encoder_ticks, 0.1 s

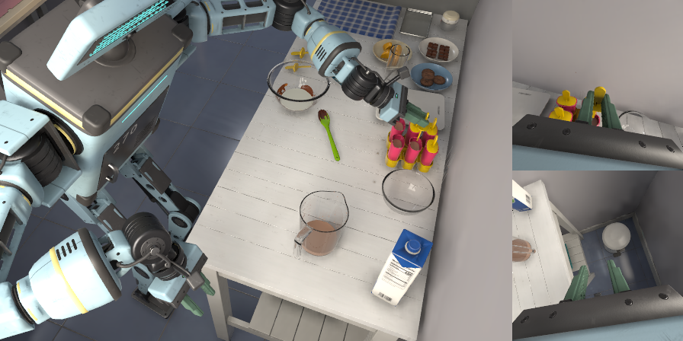R joints 120 69 -93 130 70 -78 63, 471 -294 200, 43 1 -90, 1 -100 -1, 36. L joints 109 53 -98 84 21 -42 81, 739 411 192, 89 19 -42, 20 -98 -1, 15. Torso joints 421. Base. Camera 723 -535 1057, -28 54 -79, 89 46 -1
3415,2830,991,3526,2850,1164,2765,36,3292,2653,936,3000,2284,1569,2966,15,421,0,0,2048

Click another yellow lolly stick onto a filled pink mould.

3415,2830,992,3525,2850,1165,2765,36,3291,2655,937,3000,2287,1570,2967,0,421,0,0,2048
